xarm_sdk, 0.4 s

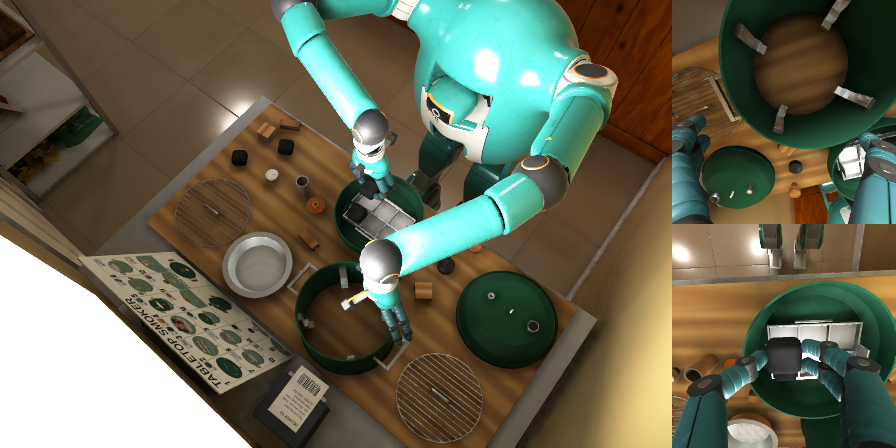R 404 -31 994, 0 0 -100, -6 100 0, 36, tips 0 -27 145, 12 27 146, -12 26 147. L 617 184 1043, -1 1 -100, -33 -94 -1, 126, tips 0 88 137, 12 -87 138, -12 -87 139. Base. Camera 863 375 2087, -27 -33 -90, -68 73 -6
right.set_servo_cartesian([403.5, -30.6, 994.1, 180.0, -0.2, -176.6])
right.set_gripper_position(242)
right.move_thumb(0.0, -26.6, 145.2)
right.move_index(11.5, 26.7, 146.3)
right.move_middle(-11.5, 26.2, 146.5)
left.set_servo_cartesian([616.7, 184.0, 1043.3, -179.6, 0.6, -19.2])
left.set_gripper_position(850)
left.move_thumb(0.0, 88.2, 136.9)
left.move_index(11.5, -87.1, 138.1)
left.move_middle(-11.5, -86.8, 138.7)
base.move(0.0, 0.0, 0.0)

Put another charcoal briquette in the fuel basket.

right.set_servo_cartesian([404.7, -31.2, 985.1, 179.4, 0.0, -177.0])
right.set_gripper_position(144)
right.move_thumb(0.0, -14.3, 141.8)
right.move_index(11.5, 17.4, 144.2)
right.move_middle(-11.5, 16.0, 144.1)
left.set_servo_cartesian([616.5, 183.9, 1042.9, -179.6, 0.6, -19.2])
left.move_thumb(0.0, 88.0, 137.0)
left.move_index(11.5, -86.7, 138.7)
left.move_middle(-11.5, -86.9, 138.6)
base.move(0.0, -0.1, 0.0)
